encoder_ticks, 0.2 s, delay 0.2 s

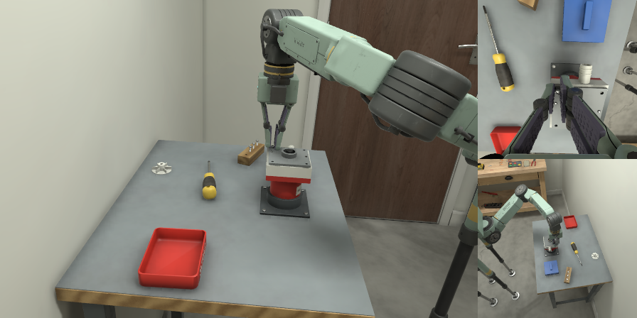R joints -33 112 78 106 66 95 22, 638 -185 139, 0 1 -100, -99 14 0, 8. Torso joints 584. Base. Camera 804 616 473, -10 -90 -43, -99 9 4
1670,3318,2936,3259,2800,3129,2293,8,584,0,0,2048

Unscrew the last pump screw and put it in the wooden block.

1671,3320,2942,3249,2802,3128,1682,6,584,0,0,2048
